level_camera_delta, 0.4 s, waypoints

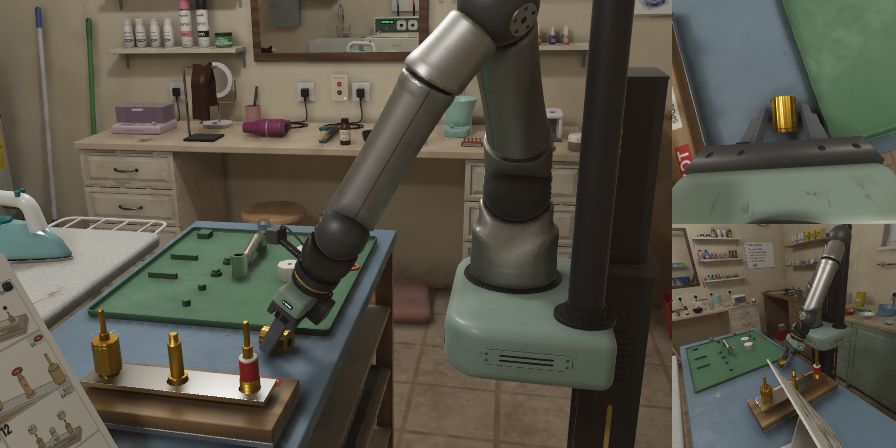R -105 516 991, -47 85 24, 45 0 89, 48. Base. Camera 538, -1 32 95, 100 3 0

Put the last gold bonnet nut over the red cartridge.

R500496500499500500478 B500500500
